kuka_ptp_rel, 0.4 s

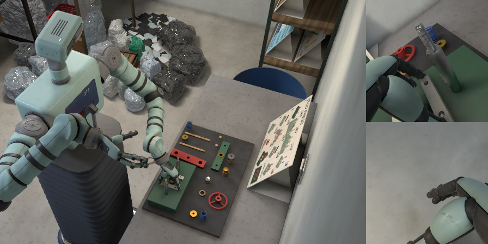R joints 82 88 -35 123 -136 82 -64, 464 -220 662, 65 71 -28, 71 -69 -9, 81, tips 13 -10 103, 18 89 104, 3 90 105. L joints 28 27 -56 105 31 -84 103, 416 42 69, 2 -26 -97, -100 -9 1, 53, tips 12 4 105, 13 -85 105, 6 -38 52. Torso joints 409. Base. Camera 892 -830 1608, -29 60 -75, 90 44 1

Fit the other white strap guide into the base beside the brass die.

L: GRIP(60.7)
L: SET_thumb({thumb_x -0.3, thumb_y 11.8, thumb_z -2.4})
L: SET_index({index_x 1.3, index_y -11.1, index_z -3.3})
